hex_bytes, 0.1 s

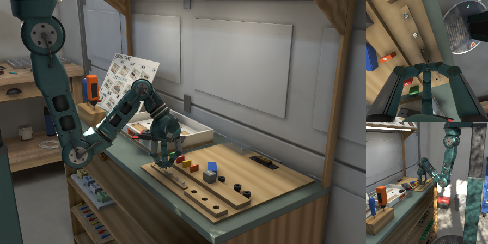R -57 499 1068, 1 100 1, -94 0 33, 5, tips 0 -10 152, 10 6 152, -9 5 152. Base. Camera 1389, 0 32 95, 100 1 0

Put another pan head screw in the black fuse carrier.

71B80B7AA83D77E7EFFFF800800800800800800800800800800800800
